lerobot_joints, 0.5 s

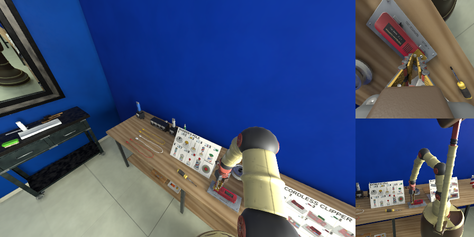R joints 25 16 46 97 0 21 149, 454 -197 69, -1 0 -100, -10 100 0, 13. Torso joints 306. Base. Camera 64 175 1013, 80 -13 -59, -16 -99 0
{"j1.pos": 25.0, "j2.pos": 16.0, "j3.pos": 46.0, "j4.pos": 97.1, "j5.pos": 0.0, "j6.pos": 20.9, "j7.pos": 149.4, "grip.pos": 10, "t1.pos": 305.8, "forward.pos": 0.0, "left.pos": 0.0, "turn_left.pos": 0.0}

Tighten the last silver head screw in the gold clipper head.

{"j1.pos": 25.2, "j2.pos": 16.1, "j3.pos": 45.6, "j4.pos": 97.0, "j5.pos": -0.7, "j6.pos": 21.4, "j7.pos": 112.2, "grip.pos": 10, "t1.pos": 305.8, "forward.pos": 0.1, "left.pos": 0.1, "turn_left.pos": 0.0}
